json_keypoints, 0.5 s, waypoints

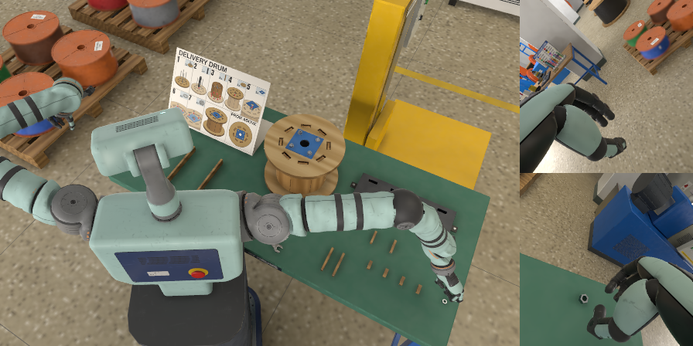R -68 -766 55, 0 1 -100, -87 -50 -1, 11, tips 14 23 91, 14 56 92, 6 37 63. L 397 375 349, 0 0 -100, -41 -91 0, 27, tips 13 -20 104, 18 -59 105, 3 -59 105. Base. Camera -466 -208 1289, 57 -1 -82, -3 -100 -1
{"right": {"points": [-67.9, -766.8, 174.6, -54.0, -758.2, 54.7, -81.2, -773.8, 54.6], "thumb": [14.2, 22.7, 90.7], "index": [14.3, 56.4, 91.9], "middle": [5.5, 36.9, 62.6]}, "left": {"points": [396.4, 374.8, 468.9, 387.3, 353.5, 348.9, 406.3, 396.0, 349.0], "thumb": [12.6, -20.0, 104.0], "index": [17.8, -58.9, 105.1], "middle": [3.3, -59.3, 105.1]}, "base": [0.0, 0.0, 0.000]}

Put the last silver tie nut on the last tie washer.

{"right": {"points": [-79.1, -773.8, 149.3, -65.1, -765.4, 29.4, -91.6, -782.2, 29.2], "thumb": [14.3, 22.6, 90.7], "index": [14.2, 56.2, 91.9], "middle": [5.5, 37.0, 61.9]}, "left": {"points": [396.8, 375.0, 468.8, 387.6, 353.6, 348.8, 406.6, 396.1, 348.8], "thumb": [12.7, -19.9, 104.0], "middle": [3.4, -58.8, 105.1]}}
